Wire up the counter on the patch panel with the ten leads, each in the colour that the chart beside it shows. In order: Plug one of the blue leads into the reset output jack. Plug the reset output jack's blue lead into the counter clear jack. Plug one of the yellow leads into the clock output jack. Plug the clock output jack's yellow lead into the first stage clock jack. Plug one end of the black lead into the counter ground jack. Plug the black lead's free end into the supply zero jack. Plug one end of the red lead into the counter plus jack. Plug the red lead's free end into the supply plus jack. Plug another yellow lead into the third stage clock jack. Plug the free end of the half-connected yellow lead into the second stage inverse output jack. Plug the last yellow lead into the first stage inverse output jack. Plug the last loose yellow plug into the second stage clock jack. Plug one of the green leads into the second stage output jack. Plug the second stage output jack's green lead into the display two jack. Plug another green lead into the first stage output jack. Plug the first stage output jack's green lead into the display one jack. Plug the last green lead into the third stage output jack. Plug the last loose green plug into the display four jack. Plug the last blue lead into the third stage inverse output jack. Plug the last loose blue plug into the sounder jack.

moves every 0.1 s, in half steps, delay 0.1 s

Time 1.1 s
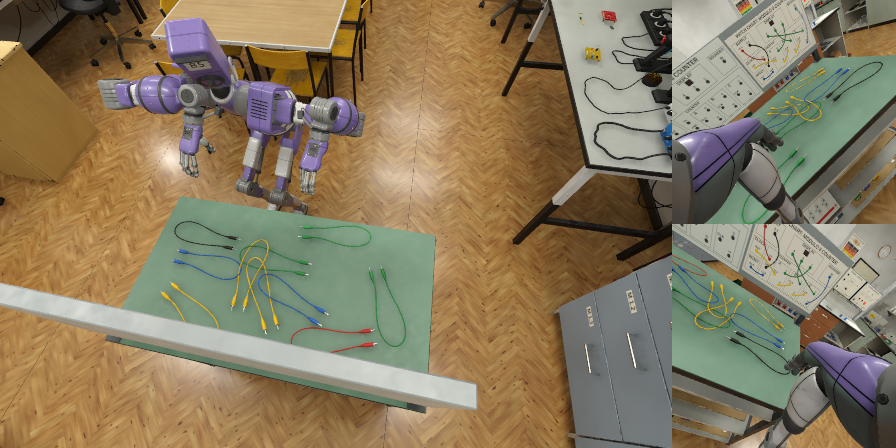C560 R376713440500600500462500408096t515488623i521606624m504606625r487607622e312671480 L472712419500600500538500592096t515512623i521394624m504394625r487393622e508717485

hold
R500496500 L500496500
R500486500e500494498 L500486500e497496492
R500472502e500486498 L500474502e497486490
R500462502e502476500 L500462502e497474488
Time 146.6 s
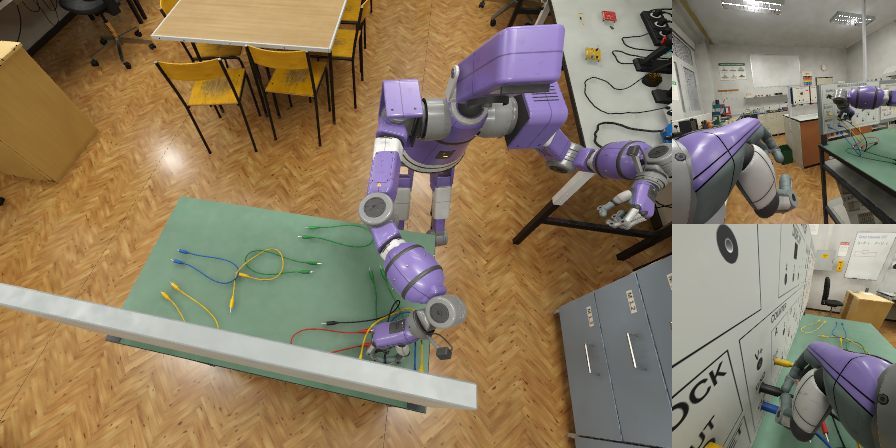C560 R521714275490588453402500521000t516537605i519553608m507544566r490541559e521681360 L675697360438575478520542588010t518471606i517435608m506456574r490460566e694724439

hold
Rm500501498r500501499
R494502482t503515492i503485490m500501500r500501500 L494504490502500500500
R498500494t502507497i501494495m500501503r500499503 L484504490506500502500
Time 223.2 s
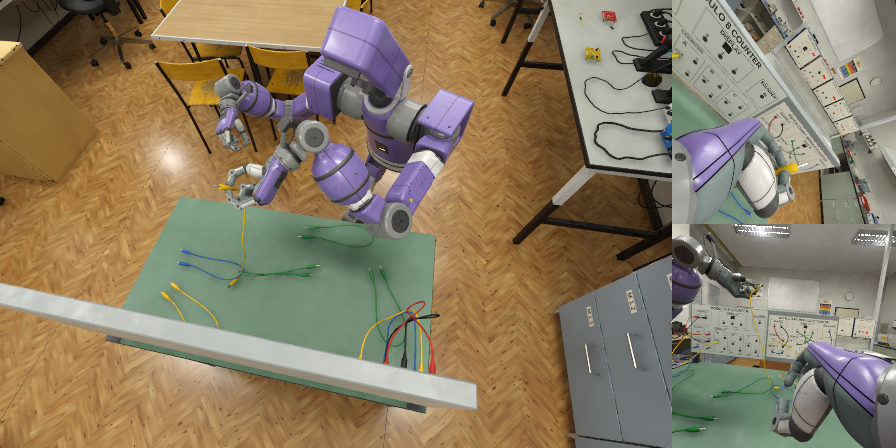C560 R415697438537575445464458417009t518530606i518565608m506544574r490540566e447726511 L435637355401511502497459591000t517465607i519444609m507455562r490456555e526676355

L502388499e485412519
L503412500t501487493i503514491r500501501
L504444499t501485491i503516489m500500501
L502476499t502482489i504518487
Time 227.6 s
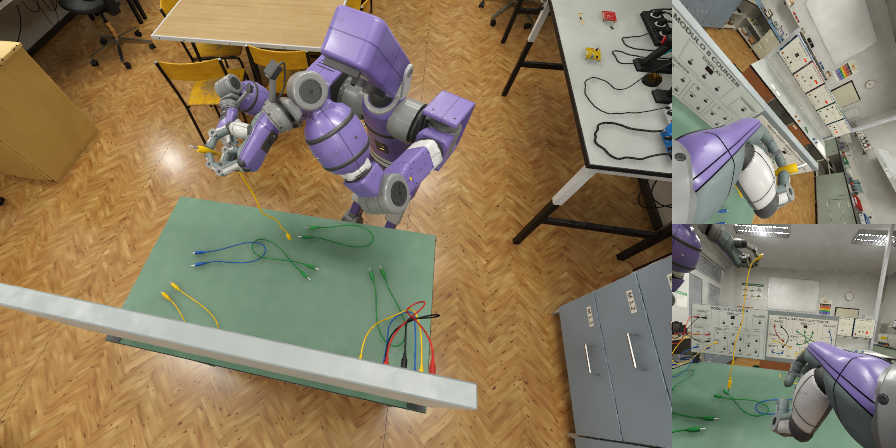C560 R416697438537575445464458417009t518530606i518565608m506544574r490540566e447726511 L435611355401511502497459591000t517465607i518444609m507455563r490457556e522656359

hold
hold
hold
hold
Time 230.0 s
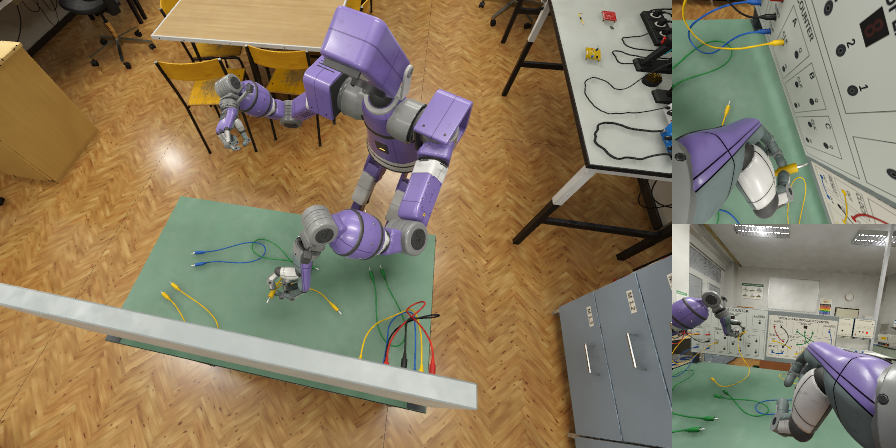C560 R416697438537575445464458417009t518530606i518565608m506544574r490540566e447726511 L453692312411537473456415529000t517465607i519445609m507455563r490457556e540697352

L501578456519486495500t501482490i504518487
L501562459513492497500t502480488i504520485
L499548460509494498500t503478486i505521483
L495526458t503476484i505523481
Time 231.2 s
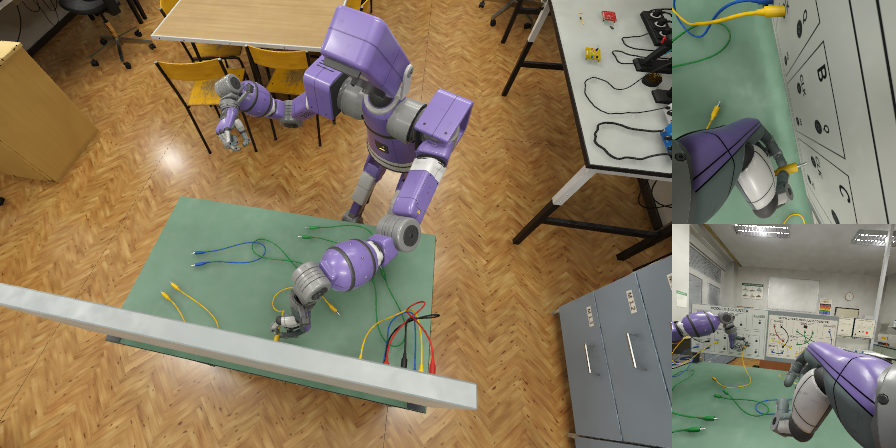C560 R416697438537575445464458417009t518530606i518565608m506544574r490540566e447726511 L452714292416545470451413508000t516465607i519444609m507455562r490456555e535693353

Li503513491m500501501r500500501
L500500500502500499500
L499500498502502499500
L498500497503504500500
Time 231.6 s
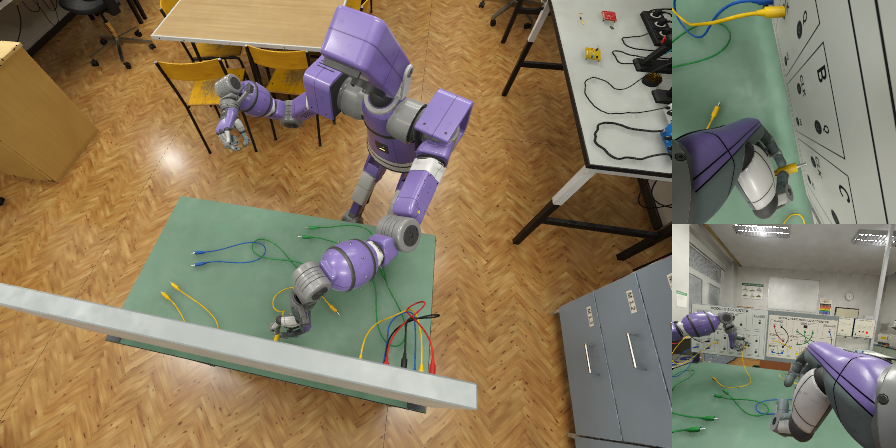C560 R416697438537575445464458417009t518530606i518565608m506544574r490540566e447726511 L452714292416545470450414508000t516465606i518445609m506455562r490456555e535693353

L498502494504504499500
L499502493504504499500
L499502493
L499500493
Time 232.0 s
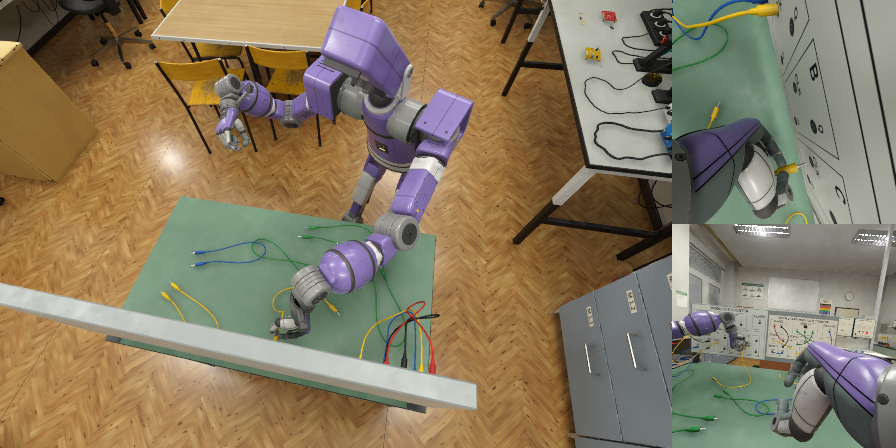C560 R416697438537575445464458417009t518530606i518565608m506544574r490540566e447726511 L452714291415546474450413507000t516465606i518445609m507455562r490456555e533690353

L498500491
L497500492
L497500492
L498500494499498498500
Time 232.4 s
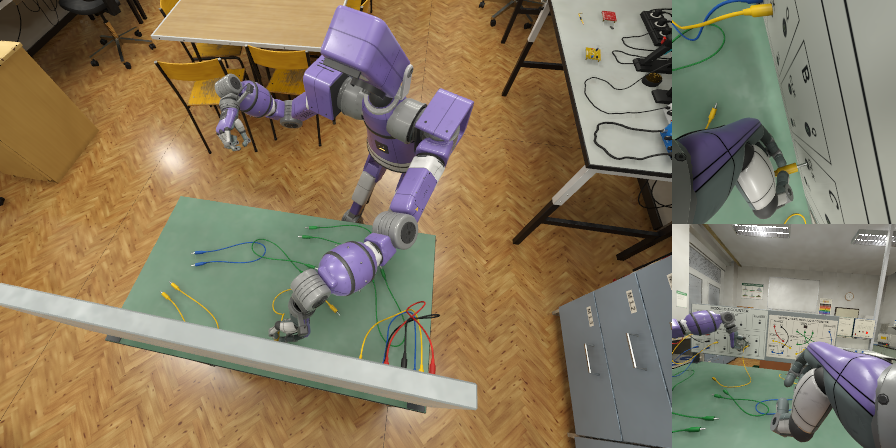C560 R416697438537575445464458417009t518530606i518565608m506544574r490540566e447726511 L452714289415546474450413507000t516465606i518445609m507455562r490456555e532688353

hold
hold
hold
hold
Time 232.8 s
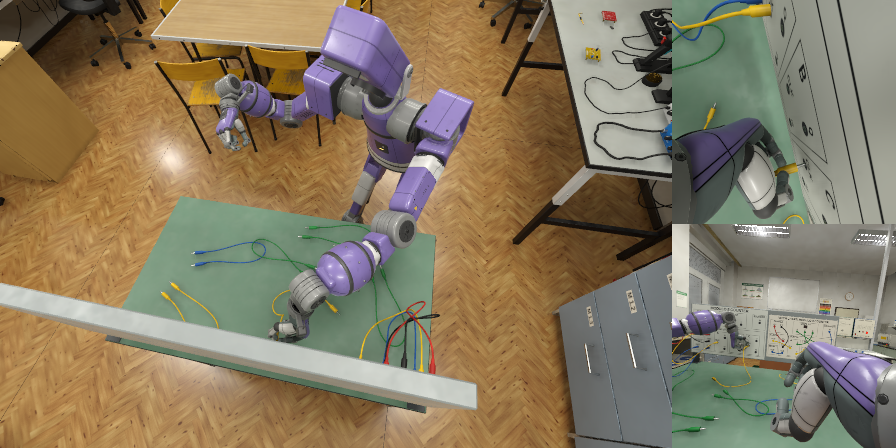C560 R416697438537575445464458417009t518530606i518565608m506544574r490540566e447726511 L451714289416547473450414507000t516465606i518445609m507455562r490456555e531687353

L499500493498496501500
L497500487497494502500
L497498482494492502500t502487493r500501500
L497500482493492501500t503485492i504516489
L496500488t504483490i504518487
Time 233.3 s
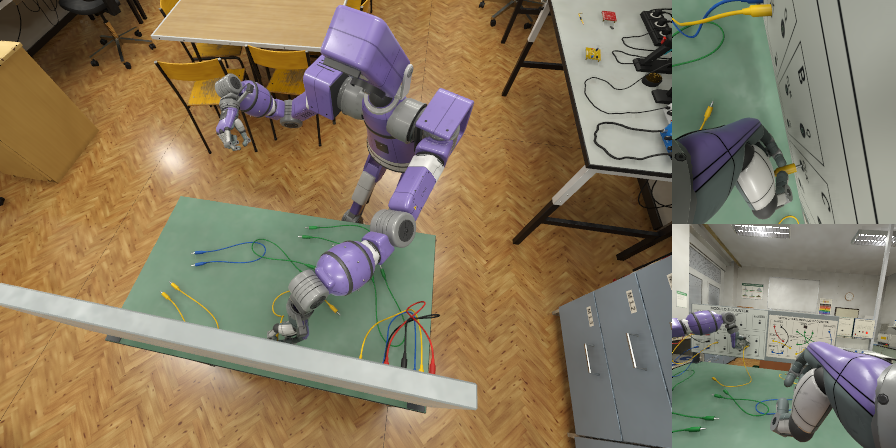C560 R416697438537575445464458417009t518530606i518565608m506544574r490540566e447726511 L451714287416545469450413507000t515465606i518444609m507455562r490456555e531687354

L498500491498498501500t504480488i504520485
Lt505478487i505521483
Lt505476485i505523481
hold
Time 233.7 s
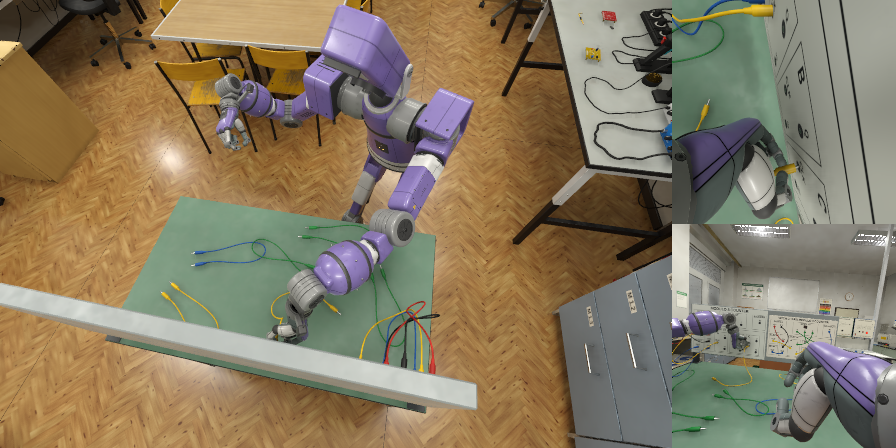C560 R416697438537575445464457417009t518530606i518565608m506544574r490540566e447726511 L451714286417545467450413507000t515465606i519444609m507455562r490457555e530687354

Lt506477485
L499500496t503485492i503516489
L500500500t500497499i500503499
L500502503t500501500i500499500
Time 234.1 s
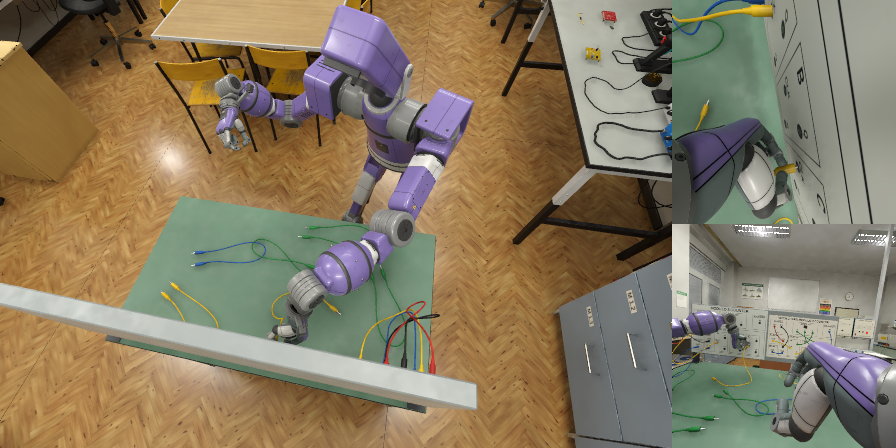C560 R416697438537575445464458417009t518530606i518565608m506544574r490540566e447726511 L451714286417545467451413507000t515464606i519444609m507455562r490457555e530687354

Lt500502500i500498500
L499502506t500503500i500498500
L500500510t500503500i500497500
L504500515t500506501i499493499m500501503r500501503
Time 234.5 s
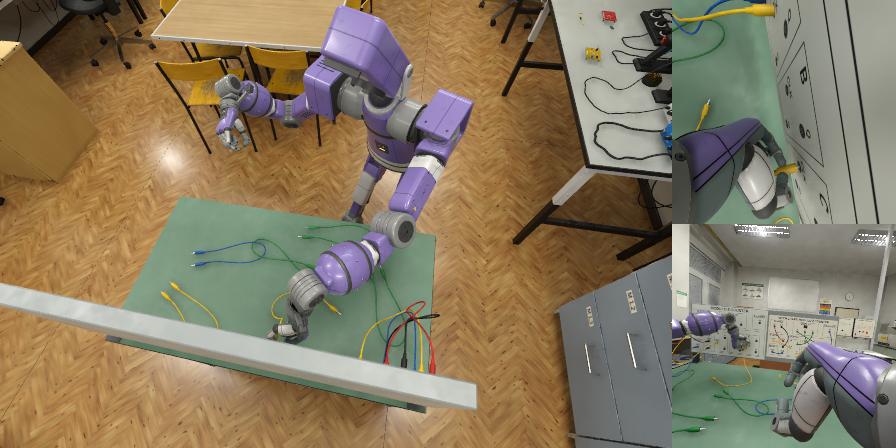C560 R416697438537575445464458417009t518530606i518565608m506544574r490540566e447726511 L451714287417544467451413508004t515467606i519442610m507455562r490457555e531688354

L505500516t502504500i499495498m500502507r500501505
L503502518t502501500m500502508r500501506
L498502514t502497500m500501507r500501506
L497502510i500501500m500499505r500501505
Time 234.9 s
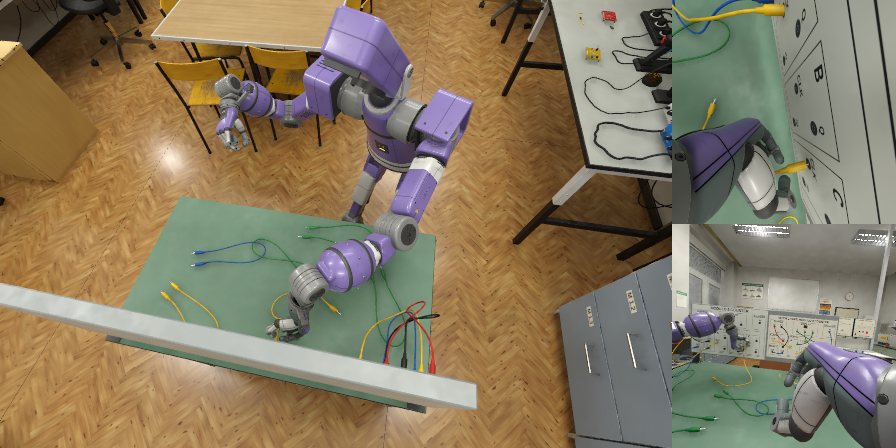C560 R416697438537575445464458417009t518530606i518565608m506544574r490540566e447726511 L451715290417544467451413508009t516471606i518437608m507457569r490458561e533692354

Lt501498500m500499504r500501504
L498500501
Li500502500
Lt501497500i501505500
Lt500496500
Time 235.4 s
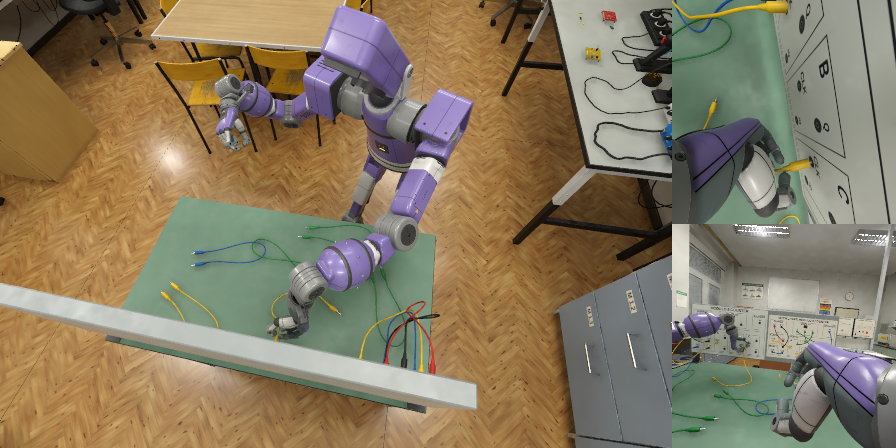C560 R416697438537575445464458417009t518530606i518565608m506544574r490540566e447726511 L451715291417545467451413507006t517468606i518438608m507456574r490459566e533693354

Li501505500
Lt500497500i500505500
Li500505500
Lt500498500i500505500
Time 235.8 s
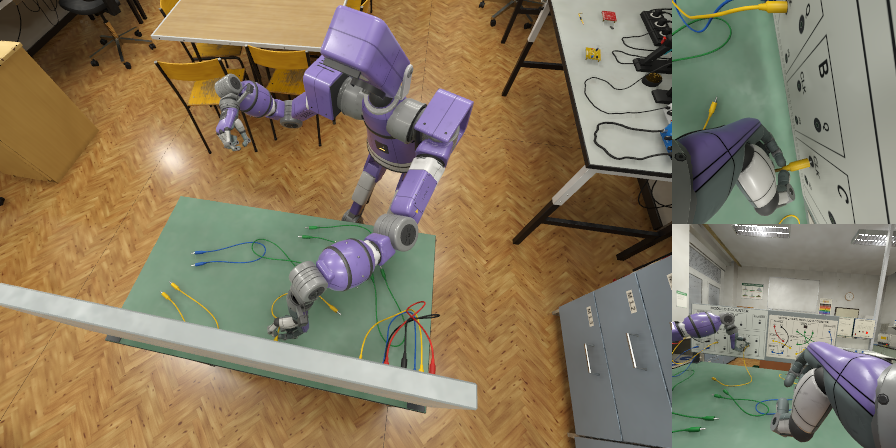C560 R416697438537575445464458417009t518530606i518565608m506544574r490540566e447726511 L451715291417545467451413508000t517464606i519444608m507456574r490459566e533693354

Lt500501499i500502499
Lt501493495i502509494m500500498r500500498
L500500500t502486491i503514490m500500497r500500497
Lt502483490i503516489m500500497
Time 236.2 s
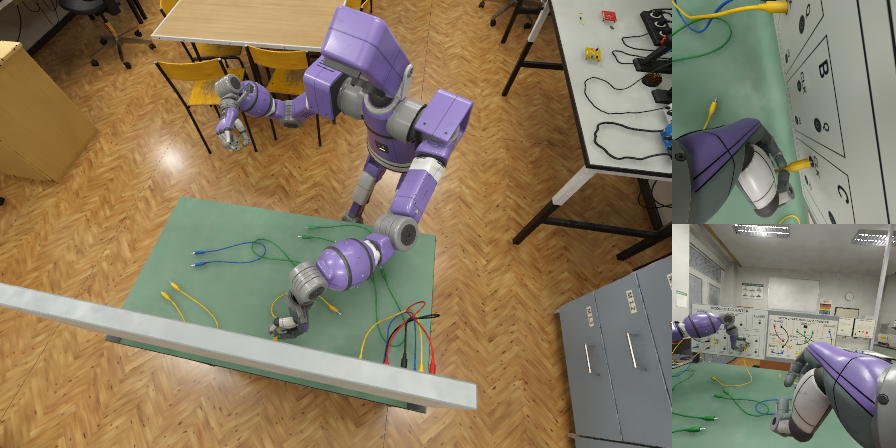C560 R416697438537575445464458417009t518530606i518565608m506544574r490540566e447726511 L451715291417544467451413508000t518464606i519447608m507456574r490459565e533693354

L499500496t502484491i503515490m500500497r500500497
L498500491m500500497r500500497
L497498487498500501500m500500497
L498500481m500500497r500500497
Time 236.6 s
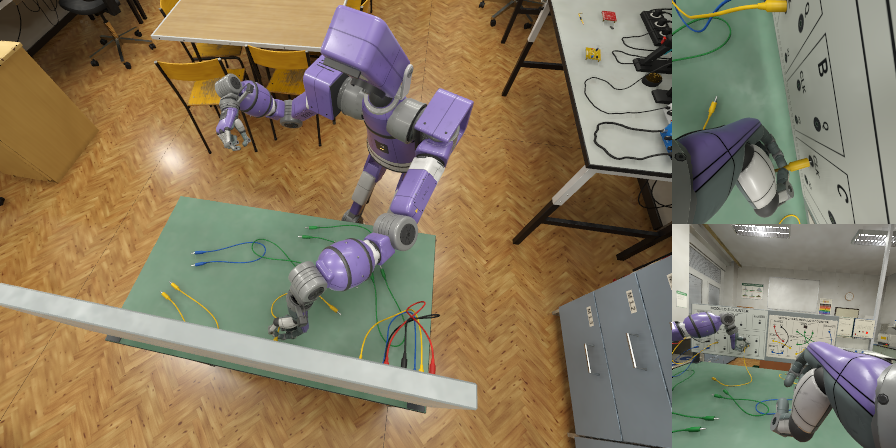C560 R416697438537575445464458417009t518530606i518565608m506544574r490540566e447726511 L451715291417545467451413508000t517463605i519447607m507456570r490459561e533692354

L498500478
L497498477m500500497r500499497
L496498472
L496498475m500500497r500499498
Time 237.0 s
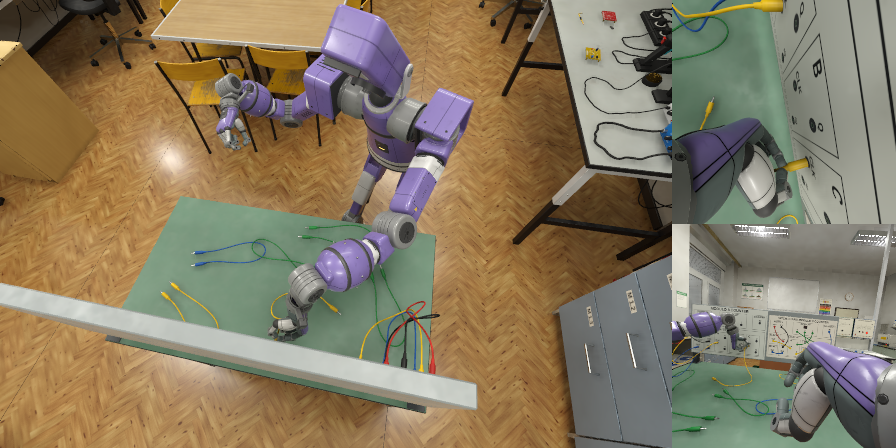C560 R416697439537575445464457417009t518530606i518565608m506544574r490540566e447726511 L450715289417544467451413508000t516462605i519447607m507456566r490459558e532691354

hold
hold
Lm500499499r500499499
hold
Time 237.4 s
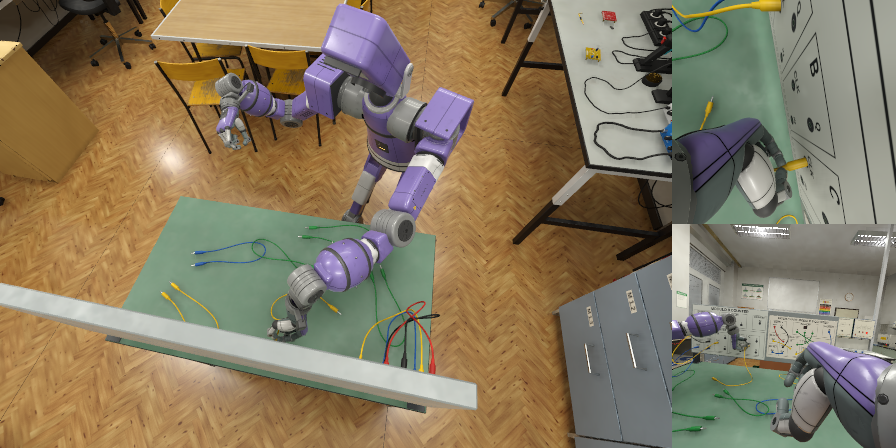C560 R416697439537575445464457417009t518530606i518565608m506544574r490540566e447726511 L450715289417544467451413507000t516462604i519447607m507456564r490458556e531690354

Lt504486493
R494508489502502499500 L499500486500500500500t503489495i502512494m500500501r500500501
R489518486502508496500 L499500498t502499500i500501498m500501506r500501505
R480534475505518491500 L498500501t502507502i499491501m500502508r500502508
R471548462510530487500 Lt501509503i498489501m499500506r500501507
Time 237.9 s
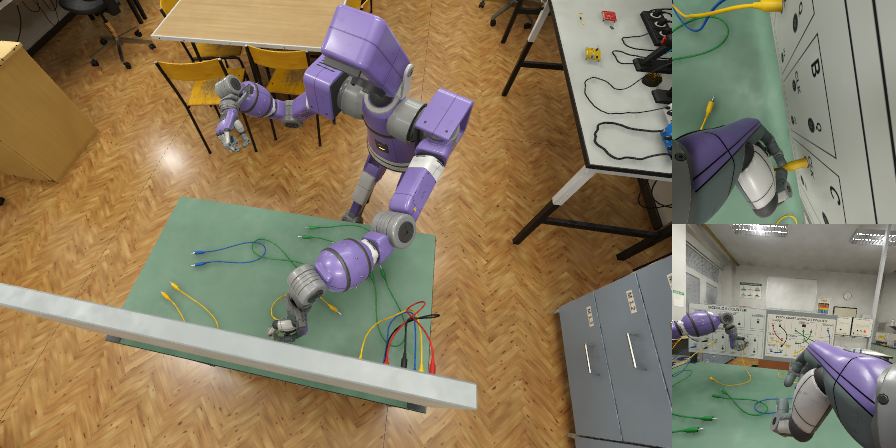C560 R415699437537575445461458418009t518530606i518565608m506544574r490540566e448727510 L450715290417544466451413507000t516462604i519446607m507456565r490458557e532691354

R464558454515544483500 L500500500t501510503i498489501m499500503r500501505
R460566448517556479500 Lt500505501i499495501m500500502r500501503
R460564448518560478500e506516485 L509496508t500501500i500499500m500501503
R460564445518562478500e495514471 L519492518t500499499i500501500m500500503
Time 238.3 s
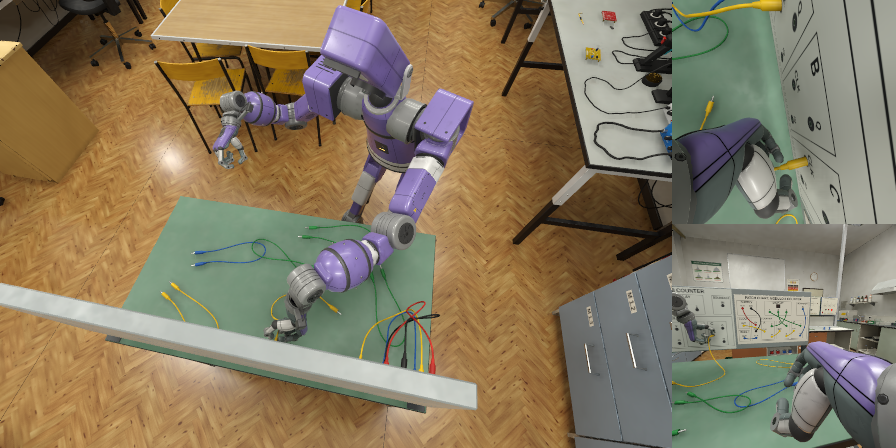C560 R407711428529577443434473430009t518530606i518565608m506544574r490540566e451729510 L450715290417544467451413507011t518472607i517434608m506457571r490460565e532691354

R457566442518564478500e487514457 L537486535501502502500
R456568440520560480500e482512441 L552478551501504502500e563542487
R462558448515546483500e485510441 L572480563504514502500e582548485
R469546461510532490500 L591480571506528508500e600550488
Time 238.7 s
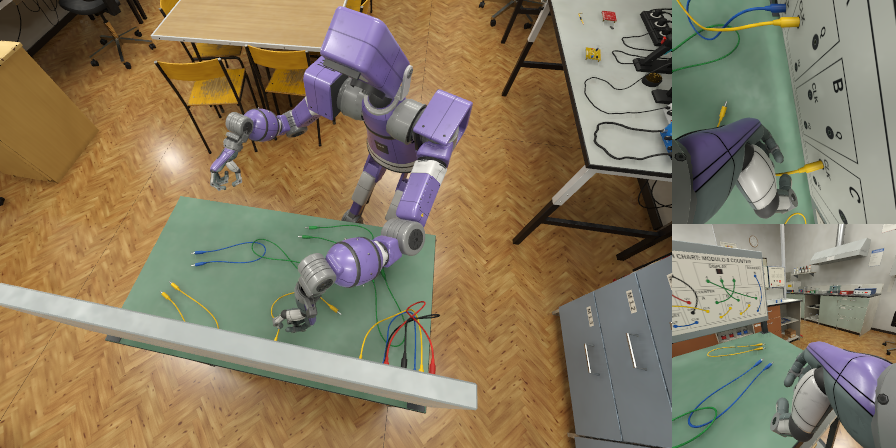C560 R398725416517581444407494463009t518530606i518565608m506544574r490540566e449732502 L457712297416544468451413508010t518471606i517435608m506457574r490460566e541698352

R483528478506518495500 L606480575505542514500e618554495
R494508492 L609476572502550519500e624546503
L608478571494556522500
L604478566485558529500
